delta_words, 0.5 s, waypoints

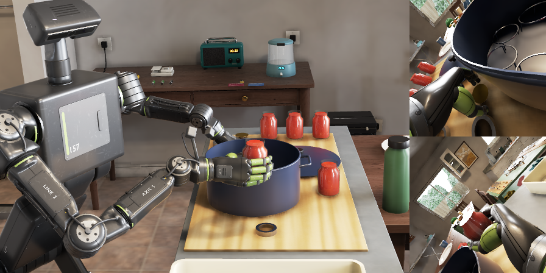R 113 610 1563, 70 8 71, 72 0 -70, 50, tips 15 13 124, 20 78 125, 4 78 125, -13 80 121, -27 85 110. L 67 806 1967, 2 100 0, -100 2 -6, 62, tips 15 -8 124, 24 -86 126, 6 -85 126, -10 -40 66, -22 -39 60. Base. Camera 1634, -2 33 94, 100 5 0

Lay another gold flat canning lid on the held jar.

R up 1 tipaway 0 close 15t503534492i500480496m500489497r501495499l500501500 L right 0 close 16t500492500i500508500m500509500r500500500l500500500
